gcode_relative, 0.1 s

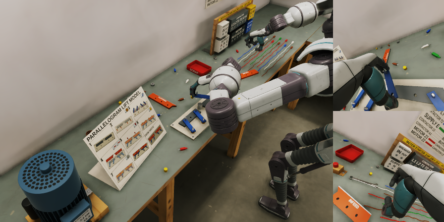R 581 -331 154, 0 1 -100, 97 -22 0, 22, tips 24 29 133, 25 88 136, 9 54 93. L 604 251 95, 2 2 -100, -88 -47 -3, 99, tips 21 0 153, 33 -120 154, 9 -120 154. Base. Camera -5 1363 1085, 47 -58 -67, -78 -63 0

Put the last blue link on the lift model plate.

T1 G91 G1 X0.0 Y0.0 Z0.0 A0.0 B0.0 C0.0 S21.7
T2 G91 G1 X-13.8 Y-9.7 Z-2.7 A0.2 B0.1 C-0.4 S84.2
